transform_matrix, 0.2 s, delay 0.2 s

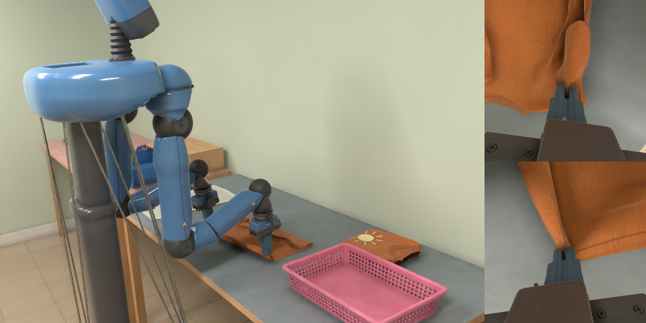R 384 -211 37, 7 0 -100, 99 9 7, 3. L 339 106 57, 14 1 -99, -99 -8 -14, 4. Base. Camera -479 -1469 759, 51 82 -25, 84 -54 -6
right matrix: -0.087 0.994 0.067 0.384 0.996 0.087 -0.001 -0.211 -0.006 0.067 -0.998 0.037; gripper: 0.003
left matrix: 0.081 -0.987 0.137 0.339 -0.997 -0.080 0.012 0.106 -0.001 -0.137 -0.991 0.057; gripper: 0.004
base: 0.000 0.000 0.000

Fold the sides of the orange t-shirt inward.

right matrix: -0.087 0.993 0.082 0.402 0.996 0.087 0.005 -0.210 -0.003 0.082 -0.997 0.042; gripper: 0.005
left matrix: 0.086 -0.982 0.171 0.379 -0.996 -0.083 0.020 0.109 -0.005 -0.172 -0.985 0.068; gripper: 0.006
